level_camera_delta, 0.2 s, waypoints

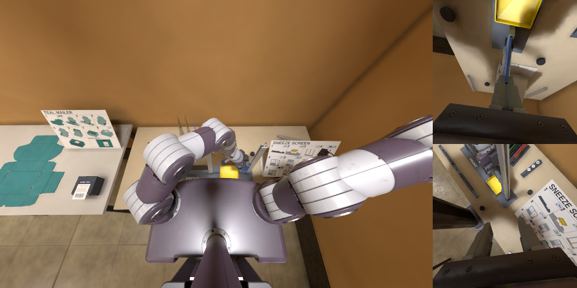R 378 622 196, -44 87 25, 45 -3 89, 50. L 181 833 304, 53 85 0, 1 0 100, 4. Base. Head 0 62. Camera 1768, 0 88 47, 100 0 0

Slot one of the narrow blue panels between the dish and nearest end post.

R500500500500500500500 L500508501500500500496 B500500500 E501500
